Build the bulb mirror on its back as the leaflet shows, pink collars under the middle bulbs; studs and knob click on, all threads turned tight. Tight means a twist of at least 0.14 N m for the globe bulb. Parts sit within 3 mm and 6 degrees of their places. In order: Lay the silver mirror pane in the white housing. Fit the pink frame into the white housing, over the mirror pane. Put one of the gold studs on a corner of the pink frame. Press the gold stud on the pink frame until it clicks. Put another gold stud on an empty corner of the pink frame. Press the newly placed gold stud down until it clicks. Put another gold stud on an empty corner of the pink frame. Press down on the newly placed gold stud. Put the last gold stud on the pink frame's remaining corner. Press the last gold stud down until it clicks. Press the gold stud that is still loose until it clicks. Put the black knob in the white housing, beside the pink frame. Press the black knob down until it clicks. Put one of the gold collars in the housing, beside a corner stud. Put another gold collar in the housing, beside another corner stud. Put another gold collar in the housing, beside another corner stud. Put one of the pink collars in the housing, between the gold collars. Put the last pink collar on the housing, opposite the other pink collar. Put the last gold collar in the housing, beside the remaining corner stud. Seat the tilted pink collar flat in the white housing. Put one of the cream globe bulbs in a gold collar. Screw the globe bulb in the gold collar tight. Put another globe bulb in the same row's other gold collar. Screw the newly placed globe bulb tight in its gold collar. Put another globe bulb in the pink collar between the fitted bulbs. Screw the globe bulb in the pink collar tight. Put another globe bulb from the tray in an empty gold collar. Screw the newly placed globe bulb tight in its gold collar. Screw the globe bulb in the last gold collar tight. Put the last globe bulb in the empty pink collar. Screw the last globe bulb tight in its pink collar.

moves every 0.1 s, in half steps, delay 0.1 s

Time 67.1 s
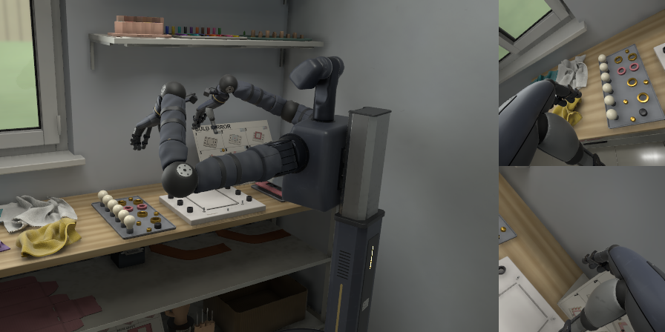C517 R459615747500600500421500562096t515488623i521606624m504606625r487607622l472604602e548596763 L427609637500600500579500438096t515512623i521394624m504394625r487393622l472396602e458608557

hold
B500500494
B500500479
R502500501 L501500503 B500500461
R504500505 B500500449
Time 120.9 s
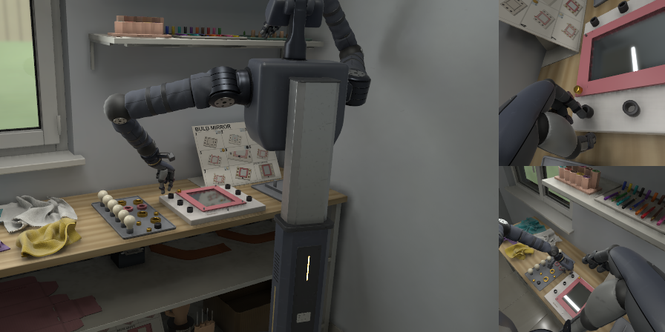C517 R525516703474587458415500553096t515488623i521606624m504606625r487607622l472604602e601534744 L424672717499600500450500413013t516473625i515434625m506457574r490460566l479461560e400577634

L475502426498568499500e505514465
L471500414501578498500
L469500406501586498500
L466500399500590500500
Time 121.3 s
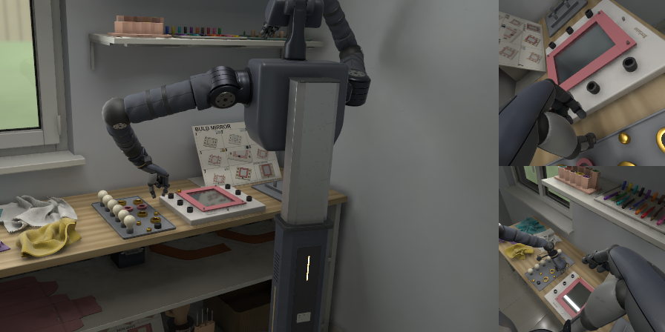C517 R525516703474587458415500553096t515488623i521606624m504606625r487607622l472604602e601535744 L419672704500600500420499440013t516473625i515433625m506457574r490460566l479461560e401579627

L465500396499592502500
L465506396497592501500
L464514398497590501500
L473526422497570501500
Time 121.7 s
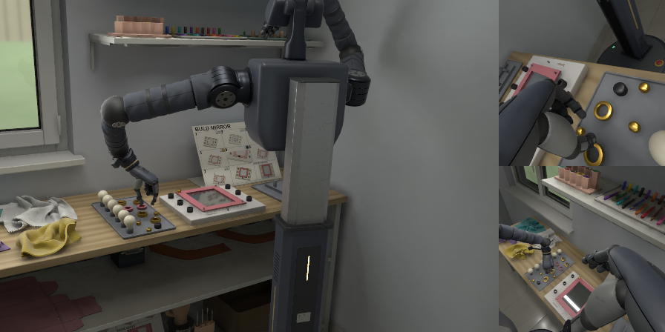C517 R525516703474587458415500553096t515488623i521606624m504606625r487607622l472604602e601535744 L412672682500600501400500503013t516473625i515433625m506457574r490460566l479461560e401578624

L486538458497538501500
L493536484499516502500
L498518496
hold
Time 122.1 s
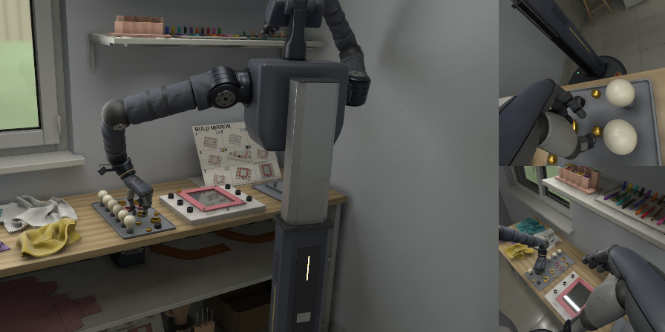C517 R525516703474587458415500553096t515488623i521606624m504606625r487607622l472604602e601535744 L407678668501600500410501544013t516473625i515433625m506457574r490460566l479461560e401580625

hold
L500502500
L498510503
L496522507
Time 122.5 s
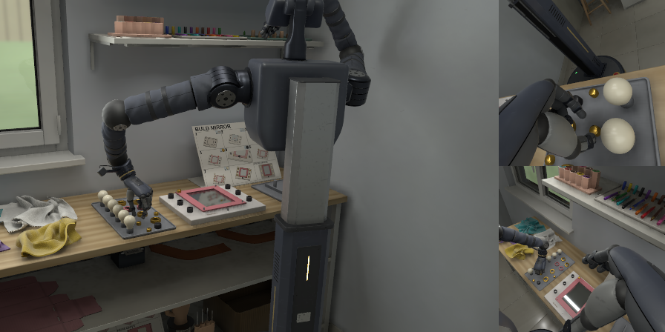C517 R525516703474587458415500553096t515488623i521606624m504606625r487607622l472604602e601535744 L407679668500600500411500545013t516473625i515433625m506457574r490460566l479461560e401581625

L497528505e505516519
L497528501t499495500i500504500
L500520500t499494500
L501514498t499494500i500505500
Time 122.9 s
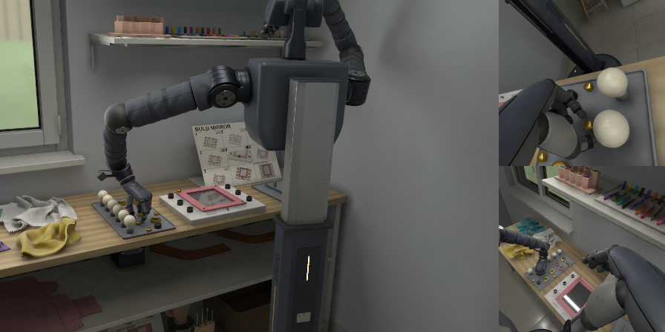C517 R525516703474587458415500553096t515488623i521606624m504606625r487607622l472604602e601534744 L406684669500600500411500545012t515472625i515434625m506457574r490460566l479461560e402584629

Lt500494500i500505500
L500502500t500494500i500503500
Lt501495499i501504499
L500500500t501492497i501508497m500500498r500500498l500499498
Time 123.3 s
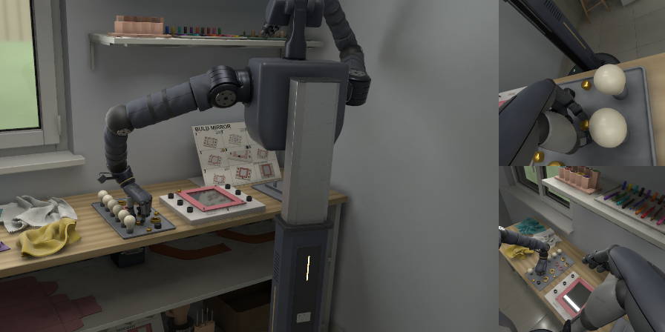C517 R525516703474587458415500553096t515488623i521606624m504606625r487607622l472604602e601535744 L406686669500600500411500545005t515467625i515438626m506457574r490460566l479461560e403585629

L503482499t501488495i502512496m500500497r500500497l501500497
L510458504m500500497l501500497
L534442516t501487496m500500497r500500497l501500497
L563440527i502512497m500500497r500500497
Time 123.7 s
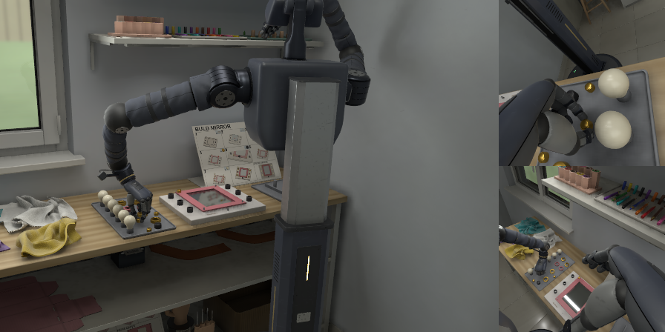C517 R524516703474587458415500553096t515488623i521606624m504606625r487607622l472604602e601535744 L407683669500600500411500545004t515466624i515439625m506457572r490460564l479461557e402582627

L584460535m500500497l500500498
L594486541t501488497i502512496m500500497r500500497l500500498
L601498546
L601500546m500500497r500499497l500499498e508528537
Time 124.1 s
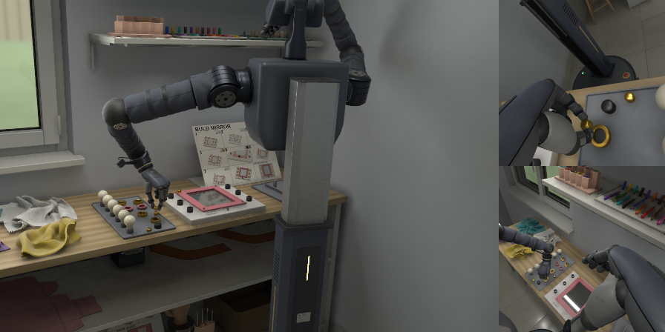C517 R525516703474587458415500553096t515488623i521606624m504606625r487607622l472604602e601535744 L424673676500600500411499545003t515466624i516439626m506456568r490460560l479461554e401580627

L599500545
L600500543m500500497
L600500543m500499498r500499498l500499499
L594500541
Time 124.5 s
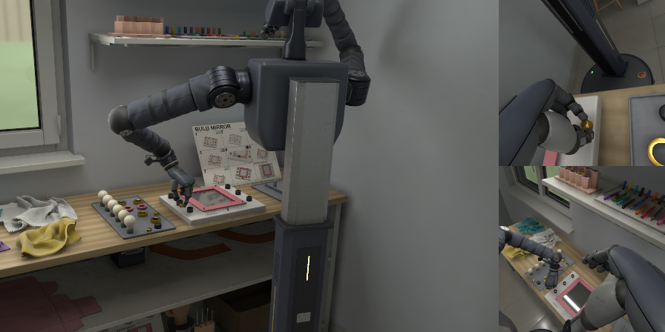C517 R525516703474587458415500553096t515488623i521606624m504606625r487607622l472604602e601535744 L446673686500600500411500545004t515466625i516439625m506456565r490459558l479460552e404587636

L574500532
L550500521m500499499r499498499l500499499
L526500511
hold
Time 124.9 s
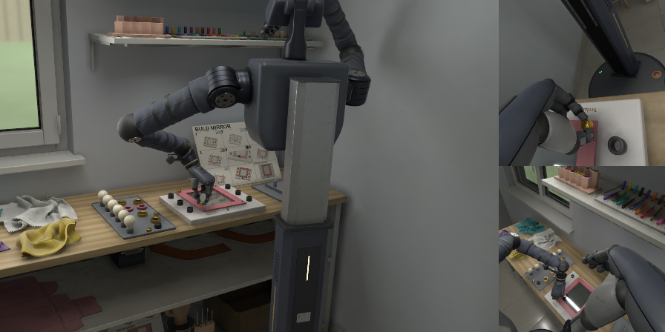C517 R525516703474587458415500553096t515488623i521606624m504606625r487607622l472604602e601535744 L463673693500600500411500545004t515466625i516439625m506455563r490458556l478459551e408595645

hold
hold
L498504499
L496510500
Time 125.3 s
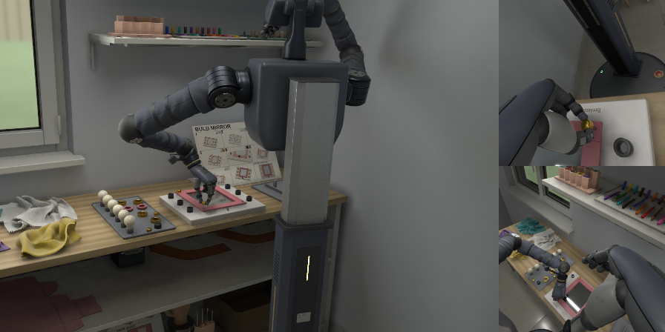C517 R525516703474587458415500553096t515488623i521606624m504606625r487607622l472604602e601535744 L464673694500600500411500545004t515466625i516439625m507454563r490457556l478458551e408595645

L496512500
L498510499
L503510499
L506510501
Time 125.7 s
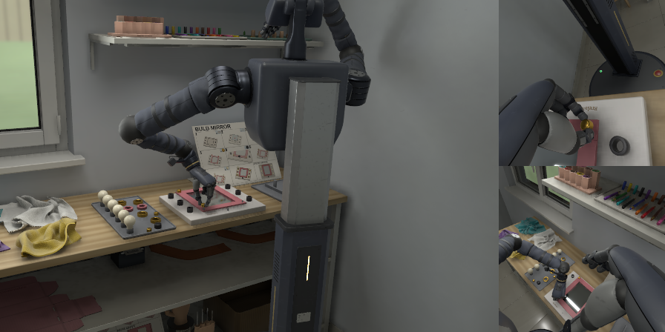C517 R525516703474587458415500553096t515488623i521606624m504606625r487607622l472604602e601535744 L463675694500600500410500545004t515466625i516439625m507454563r490457556l478458551e409596645

L503510502
L500510500
hold
hold
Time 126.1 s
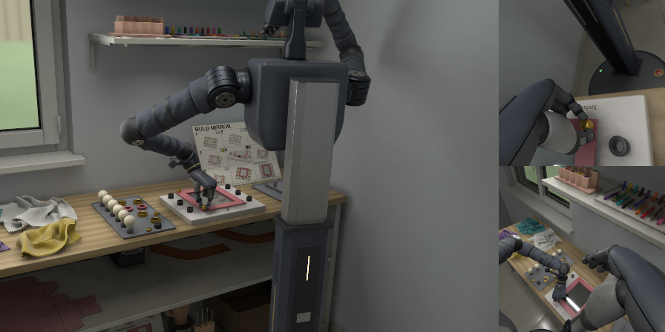C517 R525516703474587458415500553096t515488623i521606624m504606625r487607622l472604602e601535744 L464678694500600500411500545004t515466625i516439625m507454563r490457556l478458551e410597646

L500500500
hold
Lt502491497i501509497
L500502500t500497499i500503499
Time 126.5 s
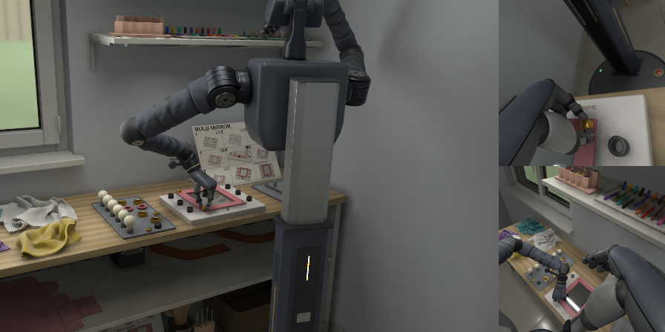C517 R525516703474587458415500553096t515488623i521606624m504606625r487607622l472604602e601535744 L464678694500600500411500545004t515466625i516439625m507454563r490457556l478458551e410597646

Lt500501500i500499500
L500502500t500502500i500498500
Lt500503500i500497500
L500494500t500504500i500496500
L500486500i500497500e493488503
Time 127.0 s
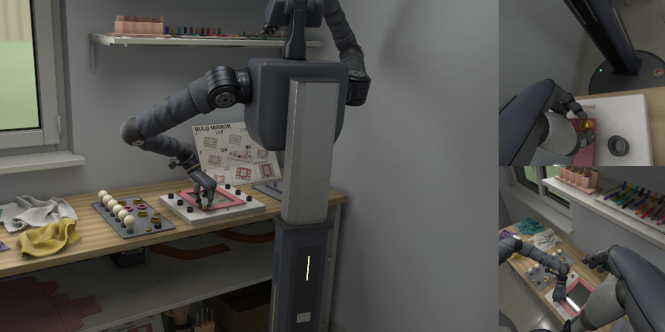C517 R525516703474587458415500553096t515488623i521606624m504606625r487607622l472604602e601535744 L464678694500600500411500545008t515469625i516436625m507454563r490457556l478458551e410597646

L500482500t500503500i500499500m500501504r500502504l500501503
L503484499m500502507
L510490495i499501500m500502507r500502507l501502506
L515496491m500502504r500500504l501501503
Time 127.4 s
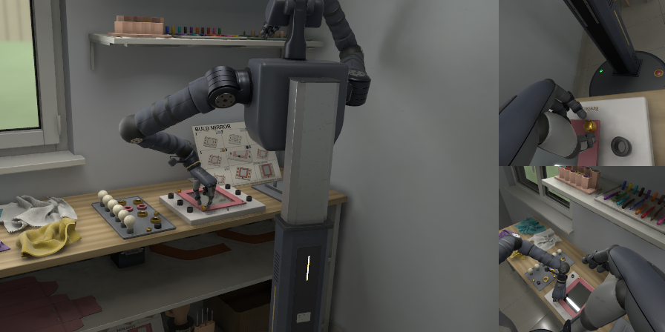C517 R525516703474587458415500553096t515488623i521606624m504606625r487607622l472604602e601535744 L464675694500600500411500545013t515472625i516434625m507455565r490458558l478459552e409595646

L518500490m500501503r500500504l500500503
L517502492m500500502l500500502
L509504496t500499500m500500502r500500502
L503508499m500500502r500500502
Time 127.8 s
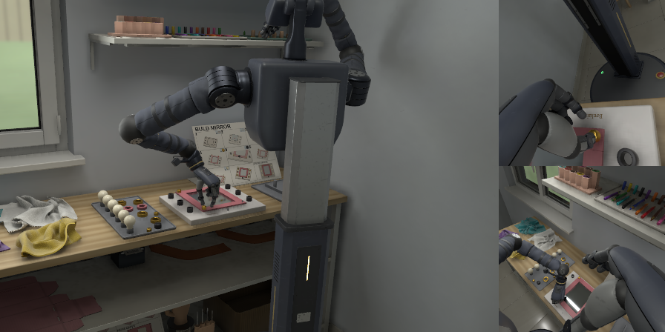C517 R525516703474587458415500553096t515488623i521606624m504606625r487607622l472604602e601535744 L467675692500600500411500545012t515473625i515434625m507458571r490459563l478460557e409596646

L501516498m500499502l501500501
L501524498r500501501
L504528498
L503536495t501496499l500501501
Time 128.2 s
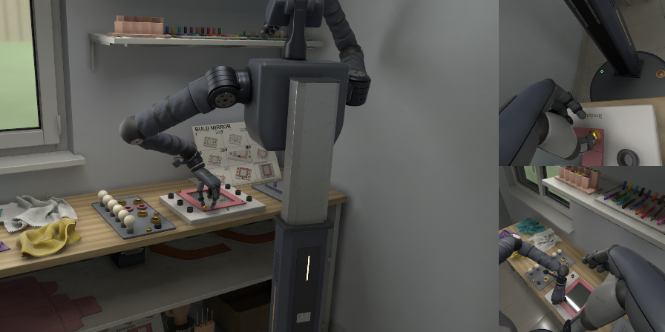C517 R525516703474587458415500553096t515488623i521606624m504606625r487607622l472604602e601535744 L467676692499600501410499545014t514474625i515434625m507457573r490459566l479460559e409596646

L503536495
Lt500495500
hold
Lt499494501
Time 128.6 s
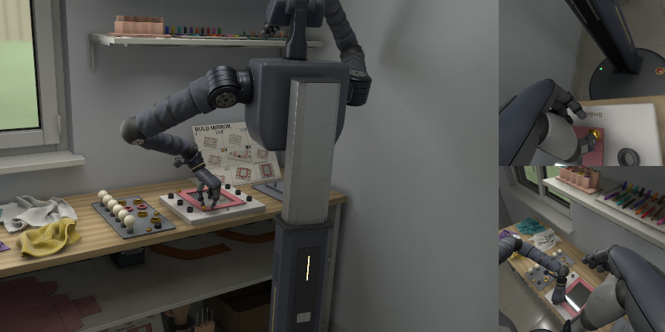C517 R525516702473587458415500553096t515488623i521606624m504606625r487607622l472604602e601535744 L468676693498600502410497544014t516475623i515434625m507457574r490460566l478461559e409597646

Lt499494501
L501530494t498493501
L501516494
L499500494t499498500i500502500
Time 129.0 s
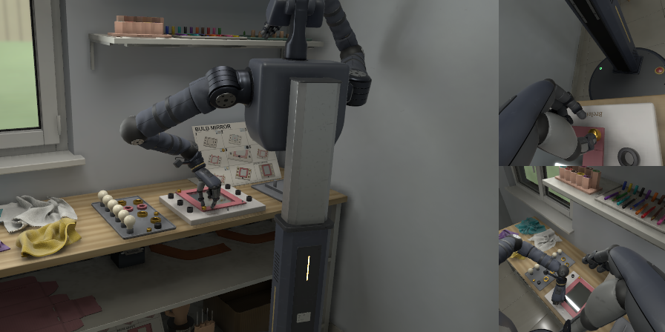C517 R525516702473587458415500553096t515488623i521606624m504606625r487607622l472604602e601535744 L468676693497600503410496544013t516474624i515434625m507457574r490460566l478461560e409596646

L479484496494506494500t500497500i500501500m499500501
L454474498496512495500t501497499
L427478500499518497500t501499500
L408492500498522499500
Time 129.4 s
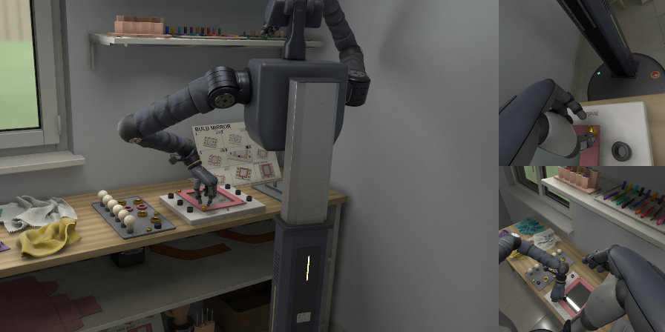C517 R525516703474587458415500553096t515488623i521606624m504606625r487607622l472604602e601535744 L462673692500600500413499548010t514471625i515435625m506457574r490460566l478461560e408594645

L400498502500524500500t500501500
L401500505500526500500
L400502502500526500500e494482510
L403502501500524500500
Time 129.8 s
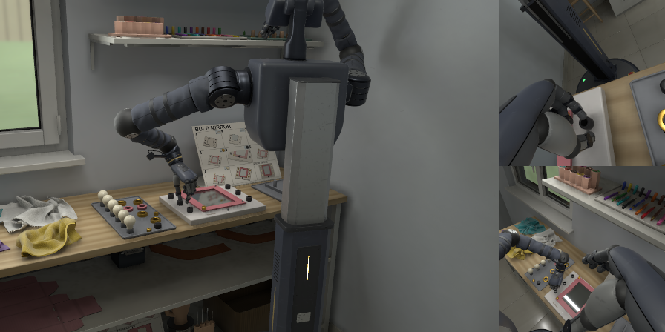C517 R525516703474587458415500553096t515488623i521606624m504606625r487607622l472604602e601535744 L444672692500600500421500561010t515471625i515435625m506457574r490460566l478461560e406590644

L407510502499522502500
L417522501499520502500
L448532501499514502500
L480534502
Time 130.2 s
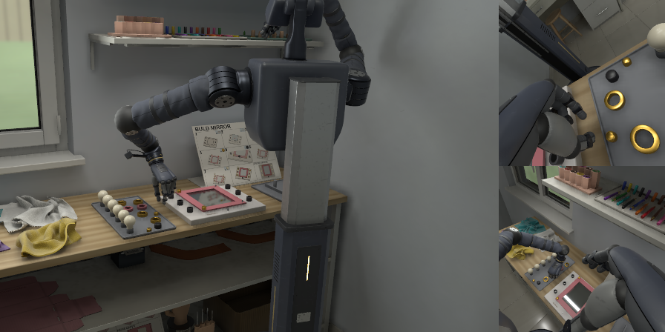C517 R525516703474587458415500553096t515488623i521606624m504606625r487607622l472604602e601535744 L421674692501600500434501575010t515472624i515435625m506457574r490460566l478461560e405589646

L497522501
L500508500502500501500
hold
hold
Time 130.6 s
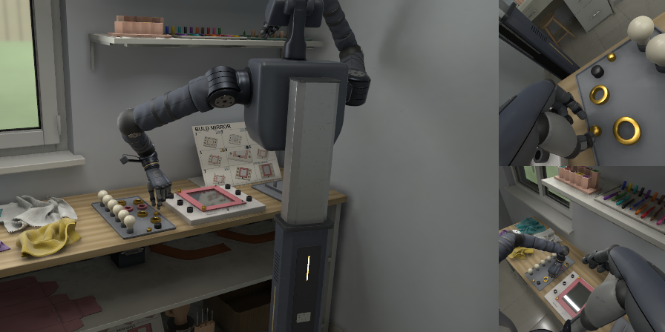C517 R525516703474587458415500553096t515488623i521606624m504606625r487607622l472604602e601535744 L418679693500600500436500577010t515472624i515435625m506457574r490460566l478461560e407591648

L498512503t500502500i500498500
L496522507
L497528505
L499528502t500495500i500505500
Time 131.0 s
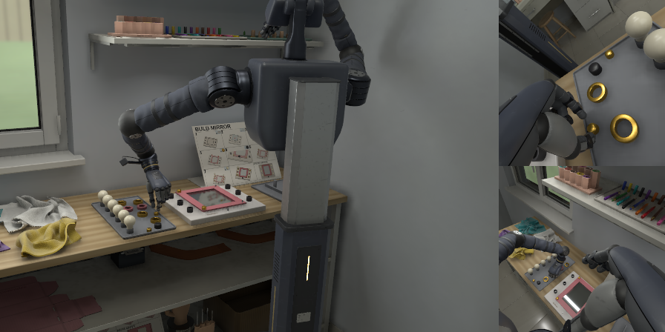C517 R525516703474587458415500553096t515488623i521606624m504606625r487607622l472604602e601535744 L418681693500600500436500577012t515473624i515434625m506457574r490460566l478461560e408592650

L500522500
L500514500t500494500i500505500
Lt500495500i500506500
Lt500498499i500503499
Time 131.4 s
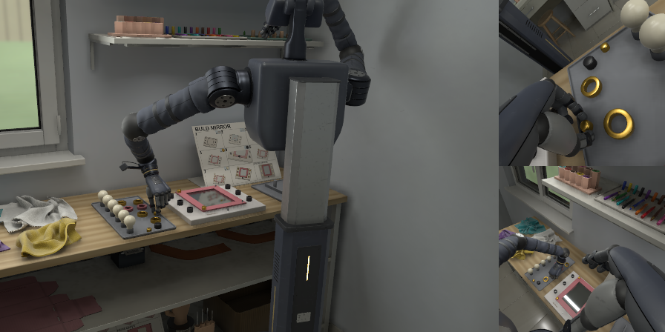C517 R525516703474587458415500553096t515488623i521606624m504606625r487607622l472604602e601535744 L418686694500600500436500577006t515469625i515438626m506457574r490460566l478461560e410595652

L500504500t501494498i501507498m500500498r500500499l501500499
L500500500t501490496i502510496m500500497r500500497l501500497
L502482501t501488496i502511496
L510460504500498500500i502511496m500500497r500500497l501500497
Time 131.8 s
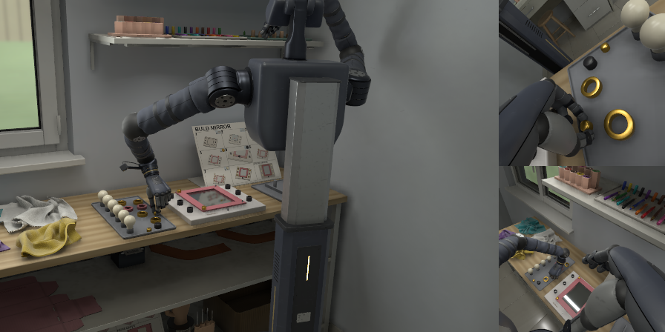C517 R525516703474587458415500553096t515488623i521606624m504606625r487607622l472604602e601535744 L418686694500600500436500577005t515468624i516440625m506456573r490460565l479461558e410595651

L535442512500490500500m500500497r500500497l501499497
L564440518500482500500m500500497
L586460525500476500500m500500497r500500497l500500498e496490500
L600486528500470500500t501489497m500500497r500499497l500500498e504504512
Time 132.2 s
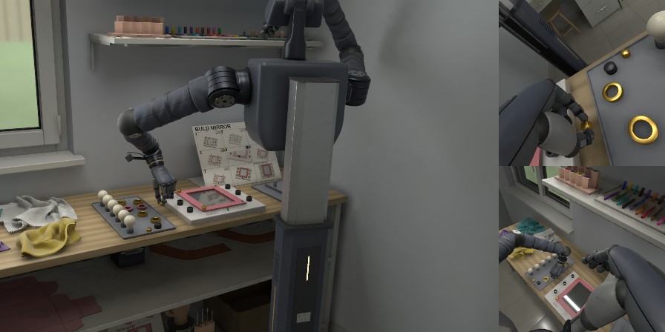C517 R525516703474587458415500553096t515488623i521606624m504606625r487607622l472604602e601535744 L425675696500600500431500572004t515468624i516440625m506456569r490460561l479460555e407591648

L605498532500468500500
L605500532498470499500m500500497r500499498l500499498
L605500532501470498500
L604500529501468498500m500500497r500499498l500499499
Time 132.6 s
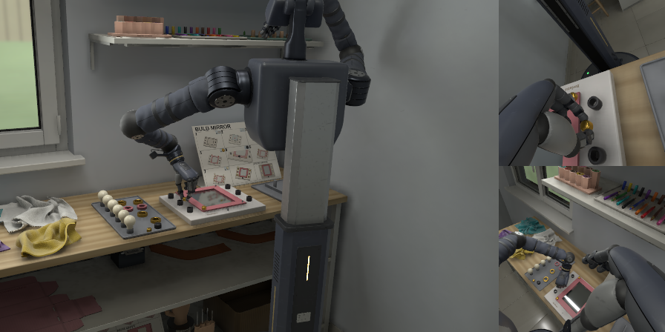C517 R525516703474587458415500553096t515488623i521606624m504606625r487607622l472604602e601535744 L448673703499600499416500555004t515468624i516440625m506456566r490459558l479460552e409594652

L604500529501468498500
L605500532500470500500
L605500532500470500500t502488497m500499499r499498499l500499499e526524530
L603500531501470498500e528522531
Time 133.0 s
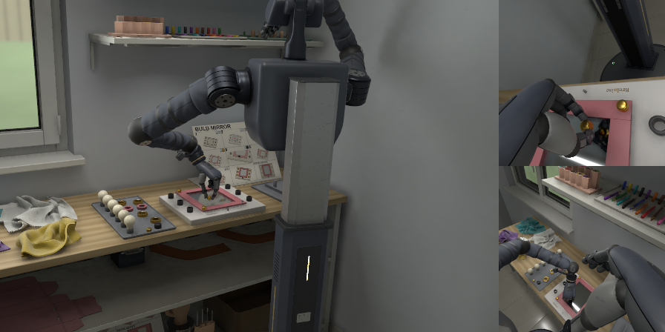C517 R525516703474587458415500553096t515488623i521606624m504606625r487607622l472604602e601535744 L471673709500600500406500534004t515468624i516440625m506456563r490458556l478459551e414600656

L602500530501470498500
L596500526500470500500
L576498521500476500500
L553498514503484499500
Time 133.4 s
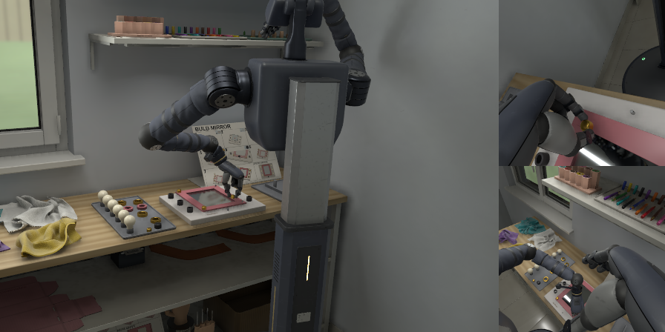C517 R525516703474587458415500553096t515488623i521606624m504606625r487607622l472604602e601535744 L491673715500600500401500514005t515467624i516440625m506455563r490457556l478458551e422606664

L526500507
L508500502500498500500
hold
hold
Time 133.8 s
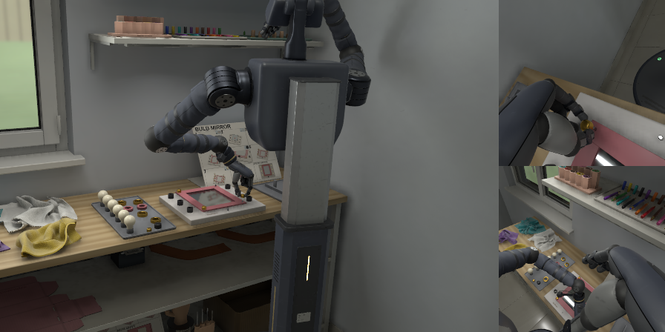C517 R525516703474587458415500553096t515488623i521606624m504606625r487607622l472604602e601535744 L501673718500600500400500504005t515467624i516440625m506455563r490457556l478458550e425608666

L498506499
L498510496
L498512496
L497512498
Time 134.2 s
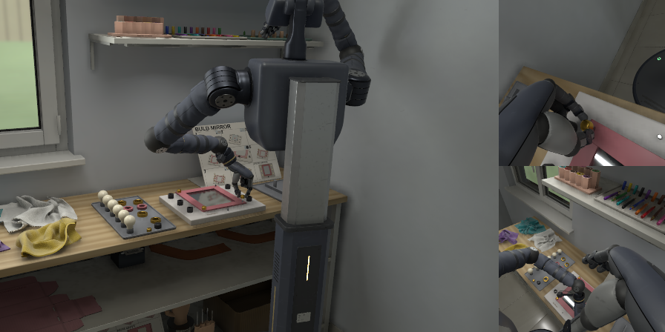C517 R525516703474587458415500553096t515488623i521606624m504606625r487607622l472604602e601535744 L501674718500600500400500504005t515467624i516440625m506455563r490457556l478458550e425608666

L502510501
L505510503
L503510502
L500510500
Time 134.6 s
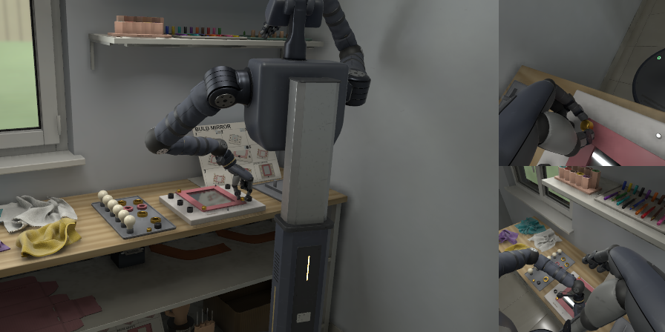C517 R525516703474587458415500553096t515488623i521606624m504606625r487607622l472604602e601535744 L501677718500600500400500504005t515467624i516440625m506455563r490457556l478458550e426609666

hold
hold
hold
hold
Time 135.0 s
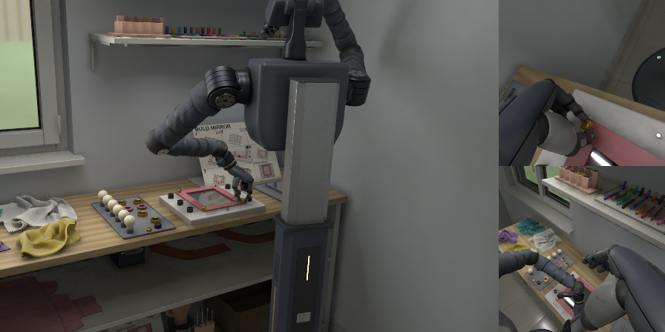C517 R525516703474587458415500553096t515488623i521606624m504606625r487607622l472604602e601535744 L501678718500600500400500504005t516467624i516440625m506455563r490457556l478458550e426610665

L500502500t500494499i500506499
Lt499500500i500501500
Lt500502500i500499500
Lt500503500i500497500
L499494502t500503500i500497500
L500486500
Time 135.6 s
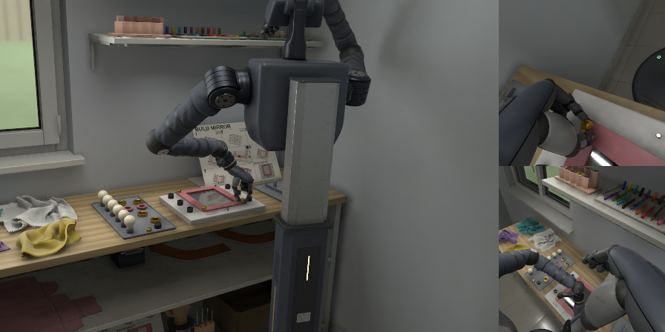C517 R525516703474587458415500553096t515488623i521606624m504606625r487607622l472604602e601535744 L501678718500600500400500504007t515469624i516438626m506455563r490457556l478458550e426610665

L500482500i500498500m500501504r500502504l500501503
L501484498r500501504
L510490499i499499500m500501508r500502507l501502506
L517496499r500500504l501501503
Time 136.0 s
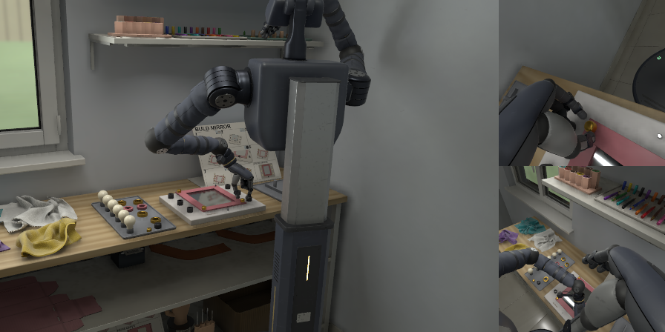C517 R525516703474587458415500553096t515488623i521606624m504606625r487607622l472604602e601535744 L501675718500600500400500504011t515471624i516435626m506456566r490458559l478459553e425609666

L520500498r500500503l501502503
L517502499m500500502r500500502l501501503
L510504499m500500502r500500502
L504510500m500500502r500500502
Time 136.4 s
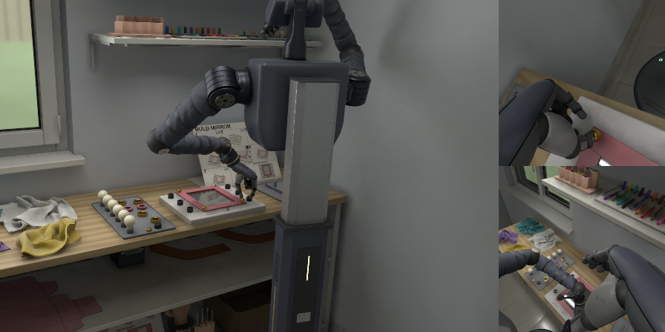C517 R525516703474587458415500553096t515488623i521606624m504606625r487607622l472604602e601535744 L504675718500600500400500504011t515472624i515434626m506457571r490459563l479461557e427609667

L500518500m500500502
L498526499t499499500r500501501
L499534497m500499501l500500501
L499540497t498498500
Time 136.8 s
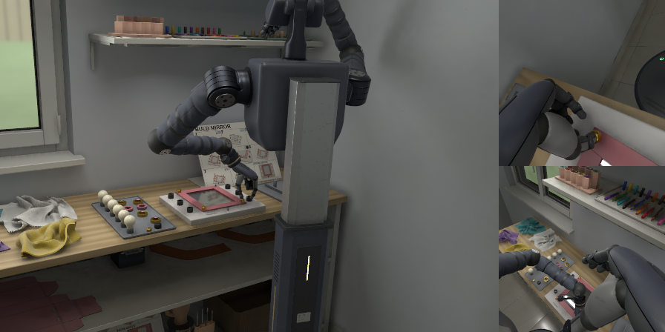C517 R525516702474587458415500553096t515488623i521606624m504606625r487607622l472604602e601535744 L505675718499600501400499504013t517474624i515434626m506457574r490459565l479461559e428610667

L499542497t497497500
L498542496t496496500
hold
Lt495495500
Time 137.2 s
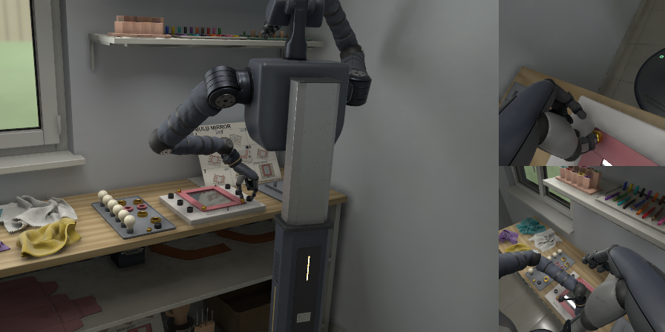C517 R525516702474587458415500553096t515488623i521606624m504606625r487607622l472604602e601535744 L505675718498600501400498504014t517475624i515434626m506456574r490460566l479461560e428610668

L498538496t495495500
L498520496t494494500
L493500493t494495500i500499500
L473486479500498493500e468484471
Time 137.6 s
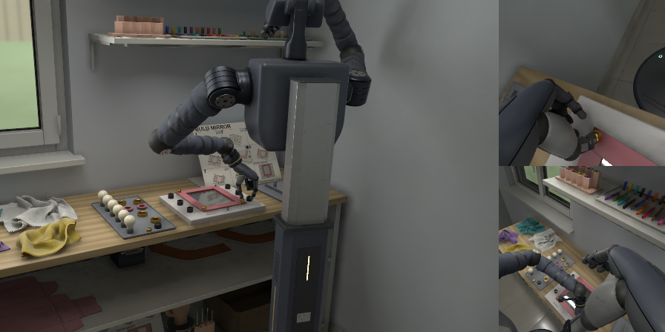C517 R525516702474587458415500553096t515488623i521606624m504606625r487607622l472604602e601535744 L505675718497600501400497504014t517474624i515434626m506456574r490460566l479461560e428610668

L449480461500492496500t498499500
L427482443499490497500t502503500
L417492433499488497500t503503500
L412498434501488498500t503503500
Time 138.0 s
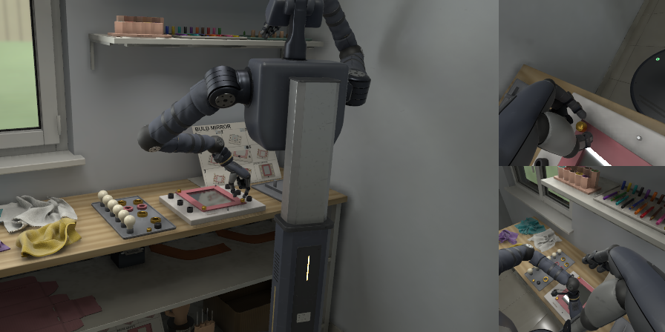C517 R525516704474587458415500553096t515488623i521606624m504606625r487607622l472604602e601535744 L497672713499600500400499500010t512470624i515433626m506456574r490460566l479461560e418605658

L410502436500488500500
L410502436498488499500
L412500434498488499500
L412500434500488500500
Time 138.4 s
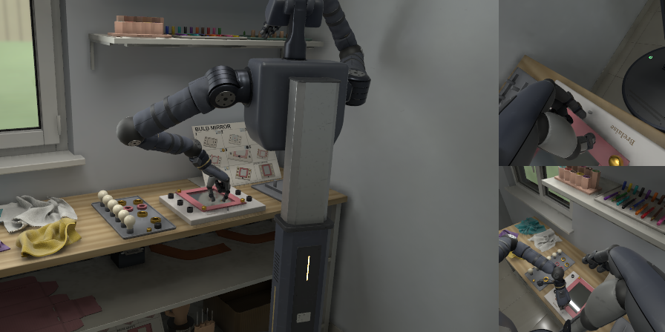C517 R525516703474587458415500553096t515488623i521606624m504606625r487607622l472604602e601535744 L475672696500600500401500490013t515473624i515433626m506456574r490460566l479461560e407594638

L412500434500488500500
L412502434500488500500
L413502435500488500500
L413502435499488502500
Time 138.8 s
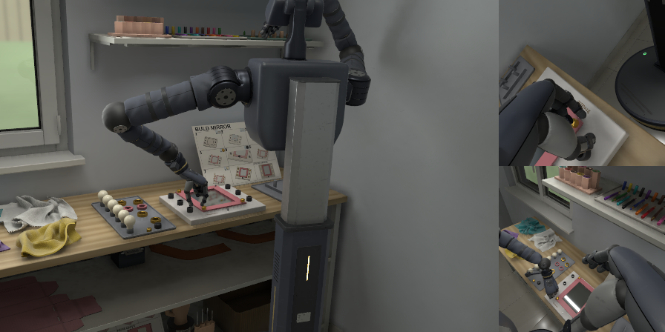C517 R525516703474587458415500553096t515488623i521606624m504606625r487607622l472604602e601535744 L455672681500600501402500481013t515473624i515433626m506456574r490460566l479461560e402579621

L412500434499488502500
L412500434500488500500
L412502434500488500500
L414510438500488500500
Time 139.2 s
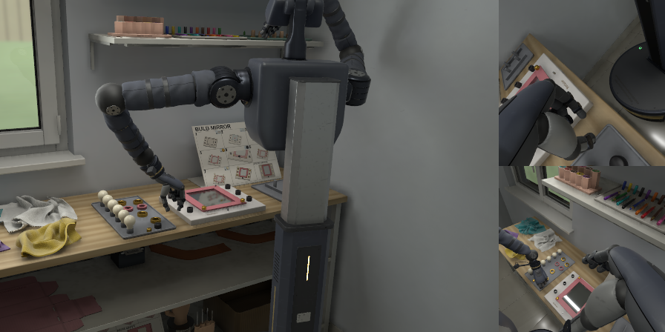C517 R525516703474587458415500553096t515488623i521606624m504606625r487607622l472604602e601535744 L436672667500600500404500471013t515473624i515433626m506456574r490460566l479461560e400564612

L422518443500488500500
L449530461
L478538482500498500500
L496526495
